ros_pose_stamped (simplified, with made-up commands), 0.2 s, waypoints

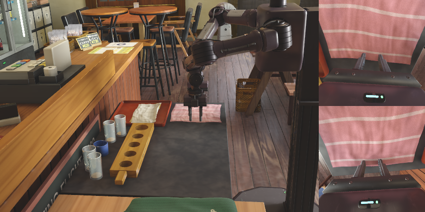R 424 -179 15, 0 0 -100, 100 1 0, 38. L 420 45 14, 0 0 -100, -100 -1 0, 38. Base. Camera 278 1778 744, 17 -92 -35, -99 -16 -5
right_pose: {position: {x: 0.4237, y: -0.1793, z: 0.0147}, orientation: {x: -0.703, y: -0.712, z: -0.001, w: 0.001}}
right_gripper: {position: 0.0380}
left_pose: {position: {x: 0.4198, y: 0.0454, z: 0.0142}, orientation: {x: 0.712, y: -0.702, z: 0.000, w: 0.001}}
left_gripper: {position: 0.0380}
base: {forward: 0.0000, left: 0.0000, turn_left: 0.000}

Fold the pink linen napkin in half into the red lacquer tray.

right_pose: {position: {x: 0.4239, y: -0.1790, z: 0.0104}, orientation: {x: -0.702, y: -0.712, z: -0.001, w: 0.001}}
left_pose: {position: {x: 0.4200, y: 0.0455, z: 0.0101}, orientation: {x: 0.712, y: -0.702, z: 0.000, w: 0.001}}
